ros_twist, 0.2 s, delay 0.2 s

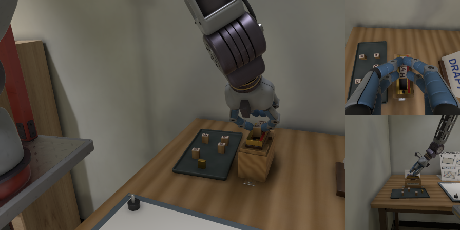R 771 304 900, 16 64 -75, 98 -16 7, 0, tips 18 -5 146, 18 8 146, -18 16 146, -18 -15 147. Base. Camera 776 -327 1148, -29 89 -35, 96 29 -6

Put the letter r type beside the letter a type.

twist: {linear: {x: 0.000, y: 0.000, z: 0.000}, angular: {x: 0.00, y: 0.00, z: 0.00}}
gripper: {position: 0.000}
thumb: {thumb_x: 0.000, thumb_y: 0.000, thumb_z: 0.000}
index: {index_x: 0.000, index_y: 0.000, index_z: 0.000}
middle: {middle_x: 0.000, middle_y: 0.000, middle_z: 0.000}
ring: {ring_x: 0.000, ring_y: 0.000, ring_z: 0.000}
cmd_vel: {linear: {x: 0.000, y: 0.000}, angular: {z: 0.00}}
